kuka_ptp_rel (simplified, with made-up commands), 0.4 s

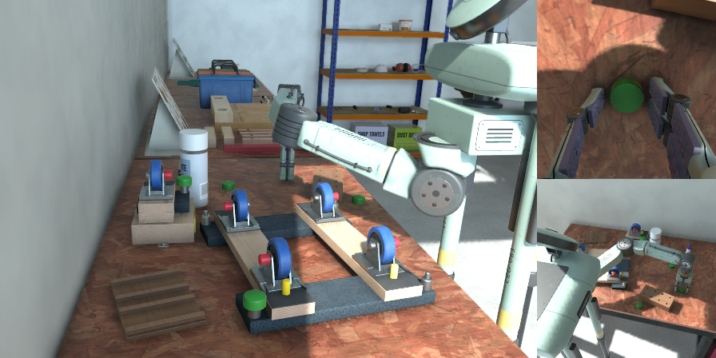R joints 31 104 93 72 -104 -91 -98, 459 -568 25, 0 0 -100, 9 100 0, 52. Torso joints 615. Base. Camera 740 981 513, -14 -94 -31, -99 13 3

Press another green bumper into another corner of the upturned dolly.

PTP_REL {A1 0.03, A2 -0.05, A3 0.01, A4 -0.05, A5 0.03, A6 0.00, A7 -0.01}
GRIP(28.2)
